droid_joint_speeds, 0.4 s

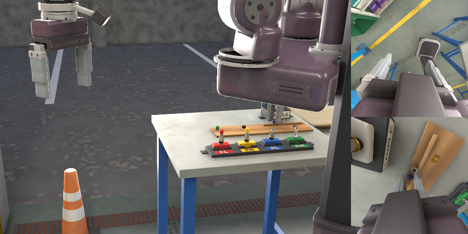R joints 65 65 32 74 0 8 40, 222 -529 30, 1 -1 -100, -97 25 -1, 24. L joints 43 7 35 96 0 42 -43, 323 432 357, 0 0 -100, 0 -100 0, 94. Torso joints 941. Base. Camera -262 970 562, 50 -80 -33, -85 -53 1

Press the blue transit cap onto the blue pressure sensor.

[0.00, 0.00, 0.00, 0.00, -0.01, 0.00, 0.01, 1.00, 0.00, 0.00, 0.00, 0.00, 0.00, 0.00, 0.00, 0.00, 0.000, 0.000, 0.000, 0.000]
